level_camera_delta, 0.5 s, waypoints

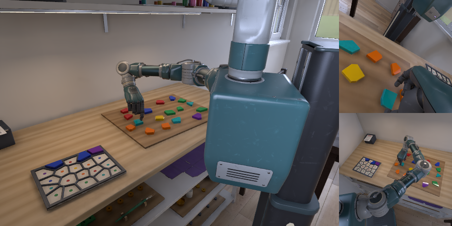R -136 450 936, 1 100 -1, 48 -2 -88, 34, tips 15 13 124, 15 80 126, 6 44 74, -10 40 66, -21 39 59. Base. Camera 503, 1 42 91, 100 -2 0

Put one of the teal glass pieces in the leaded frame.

R497524493500500501493t500505500i500495500m500500500r500500500l500501500 B500500500
